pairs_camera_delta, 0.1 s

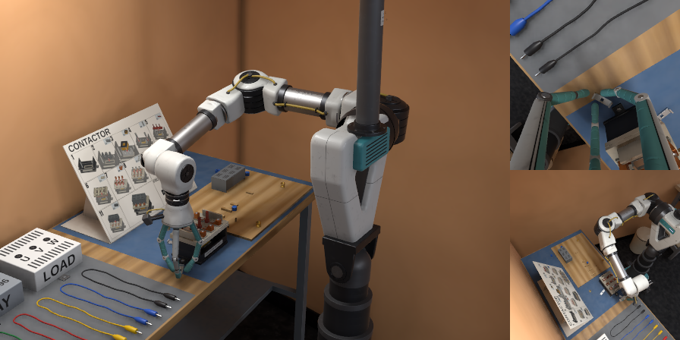R -198 262 1923, -2 91 42, 5 -42 91, 26, tips 0 -19 199, 16 10 199, -16 10 199. Base. Camera 1886, 2 -91 -42

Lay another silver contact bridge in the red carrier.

position x=-1 y=+3 z=+1 rotation rx=-0.1 ry=+0.0 rz=+0.1 thumb thumb_x=+0 thumb_y=+0 thumb_z=+0 index index_x=+0 index_y=+0 index_z=+0 middle middle_x=+0 middle_y=+0 middle_z=+0 | base forward=+0 left=+0 turn_left=+0.0
